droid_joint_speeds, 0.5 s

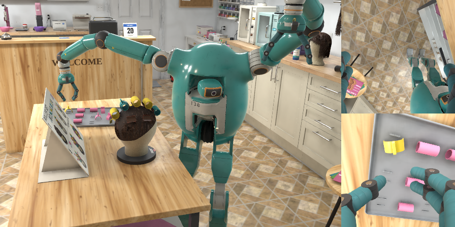R joints 25 112 -121 52 19 66 -50, -18 -806 107, 2 7 -100, -60 80 4, 34, tips 0 -26 146, 12 25 146, -12 25 147. L joints 141 70 -98 66 -59 115 -63, 468 315 496, 0 0 -100, 0 -100 0, 126, tips 0 75 145, 12 -74 147, -12 -74 147. Torso joints 469. Base. Camera 1745 197 722, -92 -21 -34, -23 97 2

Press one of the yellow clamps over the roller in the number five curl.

[-0.14, -0.17, -0.12, -0.15, 0.26, -0.05, -0.21, 0.73, 0.000, 0.000, 0.000, 0.000, 0.000, 0.000, 0.000, 0.000, 0.000, 0.00, 0.00, 0.00, 0.00, 0.00, 0.00, 0.00, 0.00, 0.000, 0.000, 0.000, 0.000, 0.000, 0.000, 0.000, 0.000, 0.000, 0.000, 0.000, 0.000, 0.000]
